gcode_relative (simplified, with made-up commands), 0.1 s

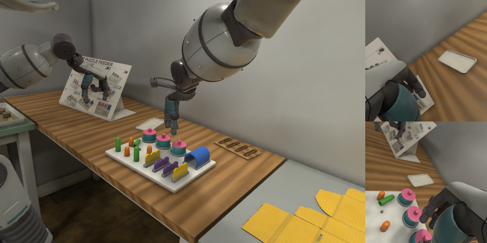R 388 -366 140, 3 1 -100, 84 54 3, 33, tips 20 31 153, 35 84 155, 8 84 155. L 495 66 140, 0 1 -100, -95 31 0, 43, tips 21 -15 153, 21 -102 155, 8 -54 93. Base. Camera -370 -705 473, 87 35 -35, 40 -91 8

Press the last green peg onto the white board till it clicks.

T1 G91 G1 X3.2 Y-14.9 Z4.3 A-0.1 B0.3 C-0.1 S32.5
T2 G91 G1 X-3.4 Y-13.5 Z-3.0 A0.4 B-0.1 C-2.9 S30.8
T2 M100 (thumb) 0.0 -2.5 0.0
T2 M100 (index) 0.0 3.5 -0.1
